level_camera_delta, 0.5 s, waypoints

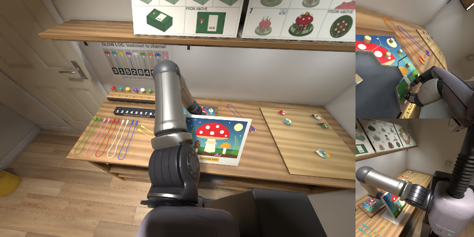R 170 647 467, 2 100 0, 100 -2 -8, 9, tips 13 23 104, 13 53 106, 6 38 54, -8 36 48. Base. Head -85 52. Camera 682, 0 79 61, 100 0 0

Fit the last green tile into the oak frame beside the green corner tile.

R534461515501477500499t500501500i500501500m500499506r500498506 B500500500
